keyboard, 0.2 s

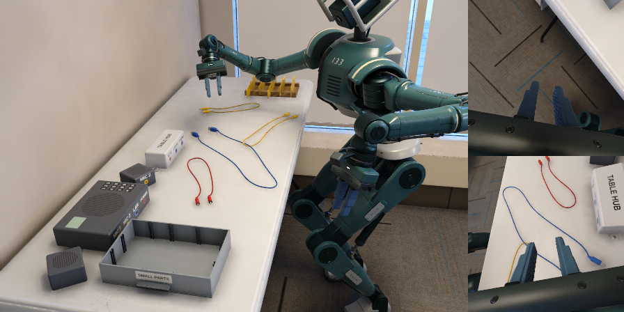R -100 596 1669, 8 71 -69, -99 13 2, 30. L 234 643 944, -29 95 -13, -39 0 92, 24. Base. Camera 1525, -2 46 89, 100 4 0

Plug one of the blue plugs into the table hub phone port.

R> a16 f20 w6 i5 q7 j1
